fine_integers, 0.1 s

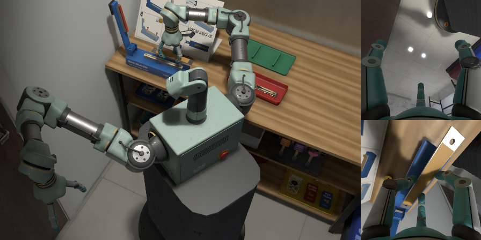R 517 -234 902, -2 -1 -100, -50 87 0, 49, tips 0 -17 146, 34 22 147, -34 22 146. L 47 503 1051, 0 0 -100, 0 -100 0, 142, tips 0 82 147, 71 -41 147, -71 -41 147. Camera -587 496 2187, 49 -34 -80, -57 -82 1
51710,-23445,90235,8023,-30139,48,4941,0,-1722,14635,3411,2189,14692,-3379,2208,14632,4741,50332,105097,31405,2,-37,14210,0,8202,14656,7110,-4104,14652,-7111,-4103,14652

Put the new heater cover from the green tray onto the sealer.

54112,-19348,89811,8171,-30170,101,3449,0,-697,14256,3158,1425,14597,-3142,1454,14543,4747,50400,105054,31393,1,-34,14210,0,8202,14656,7111,-4105,14652,-7111,-4103,14652
